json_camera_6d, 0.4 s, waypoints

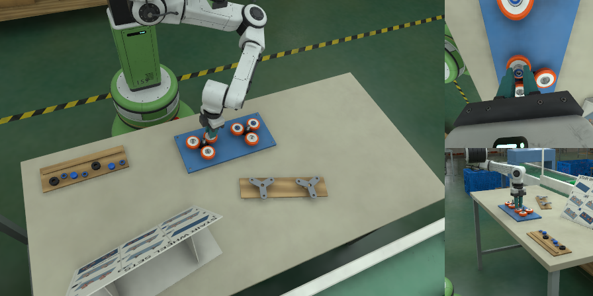R -44 -62 1182, -8 52 85, 51 76 -41, 21. Base. Camera 1041, 8 -52 -85
{"arm": {"position": [-0.044, -0.062, 1.182], "rotation": [0.857, -0.397, 0.328, 0.508, 0.757, -0.411], "gripper": 0.021}, "base": [0.000, 0.000, 0.000]}

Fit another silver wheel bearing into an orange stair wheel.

{"arm": {"position": [-0.046, -0.053, 1.196], "rotation": [0.858, -0.397, 0.326, 0.507, 0.756, -0.413], "gripper": 0.000}, "base": [0.000, 0.000, 0.000]}
